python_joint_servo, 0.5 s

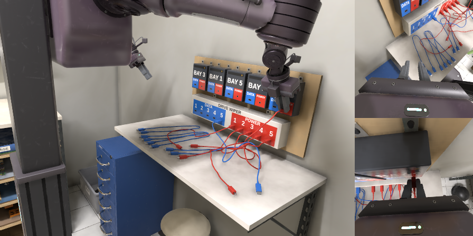R joints 73 52 -79 90 -61 -26 117, 624 -266 221, 49 0 -87, 0 -100 0, 11. L joints 57 98 -75 114 -38 14 65, 449 358 240, 44 -43 -79, -70 -71 0, 23. Torso joints 861. Base. Camera -197 -738 453, 58 75 -31, 80 -59 5
right.servo_j([1.266, 0.912, -1.374, 1.562, -1.057, -0.459, 2.044])
right.gripper.move(0.011)
left.servo_j([0.998, 1.705, -1.314, 1.992, -0.664, 0.246, 1.133])
left.gripper.move(0.023)
torso.move(0.861)
base.move(0.000, 0.000, 0.000)

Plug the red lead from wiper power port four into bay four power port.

right.servo_j([1.264, 0.887, -1.376, 1.514, -1.029, -0.457, 2.015])
right.gripper.move(0.000)
left.servo_j([0.999, 1.695, -1.311, 1.984, -0.671, 0.246, 1.133])
